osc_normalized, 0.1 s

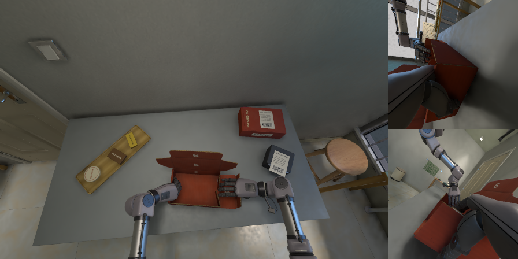R 315 -165 62, 3 50 -87, 6 86 50, 95, tips 15 -10 124, 25 100 126, 5 101 125, -16 101 122, -39 98 105. L 357 106 25, 62 -8 -78, 12 99 0, 4, tips 14 -37 123, 21 -56 123, 5 -55 125, -11 -55 121, -30 -55 109. Base. Head 0 63. Camera 223 0 905, 45 0 -89, 0 -100 0

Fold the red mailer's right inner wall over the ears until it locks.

[0.003, 0.032, 0.052, 0.000, 0.000, 0.000, -0.92, 0.000, 0.000, 0.000, 0.000, 0.000, 0.000, 0.000, 0.000, 0.000, 0.000, 0.000, 0.000, 0.000, 0.000, 0.000, 0.000, 0.000, 0.000, 0.005, 0.001, 0.001, 1.00, 0.000, 0.000, 0.000, 0.000, 0.000, 0.000, 0.000, 0.000, 0.000, 0.000, 0.000, 0.000, 0.000, 0.000, 0.000, 0.000, 0.000, 0.000, 0.000, 0.000]
